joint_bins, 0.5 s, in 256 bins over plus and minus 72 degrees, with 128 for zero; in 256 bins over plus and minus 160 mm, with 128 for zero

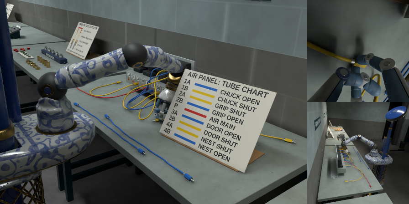R joints 40 64 54 76 -43 86 -144, 520 -88 14, -38 4 -93, -88 31 37, 18, tips 0 28 102, 11 0 143, -12 1 144. Torso joints 522. Base. Camera -311 -1139 609, 56 75 -36, 80 -60 2

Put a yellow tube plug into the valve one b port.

121 128 127 116 128 136 127 28 128 128 128 128 128 128 128 128 128 128 128 128 128
